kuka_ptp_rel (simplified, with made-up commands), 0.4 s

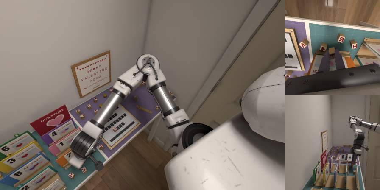R joints 9 109 -100 131 -94 70 88, 487 321 69, 17 11 -98, -58 81 -1, 15. Torso joints 611. Base. Camera 218 287 780, 50 -43 -75, -52 -85 14

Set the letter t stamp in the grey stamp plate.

PTP_REL {A1 15.23, A2 -1.86, A3 3.04, A4 5.32, A5 4.04, A6 -5.63, A7 -47.87}
GRIP(0.5)
